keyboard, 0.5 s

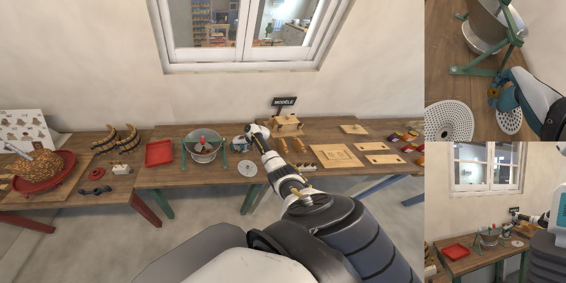R 156 708 582, -1 100 0, -87 0 50, 21, tips 15 29 124, 24 65 125, 6 65 125, -10 43 55, -22 42 51. Base. Head -29 47. Camera 760, 0 73 69, 100 0 0

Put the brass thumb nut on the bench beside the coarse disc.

> a1 f29 s1 e2 x15 thumb -1 -7 2 index 1 3 1 middle 0 3 1
